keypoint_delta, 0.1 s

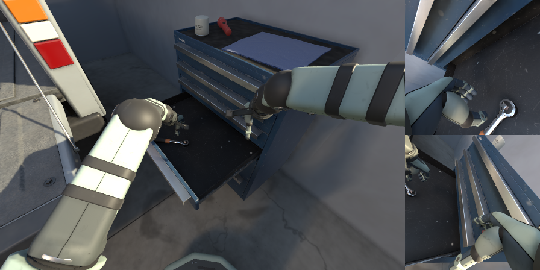R 150 384 402, 0 100 0, 12 0 99, 81, tips 13 -10 103, 18 89 104, 3 90 105, -11 90 102. L -110 566 560, 0 100 -1, -22 -1 -98, 37, tips 12 -14 105, 18 -64 105, 3 -64 105, -11 -65 102. Camera 642, 0 73 68, 100 0 0

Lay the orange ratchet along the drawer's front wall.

R500500500499500500499500500 L500502500501500498499499507t500499500i500500500m500500500r500500500
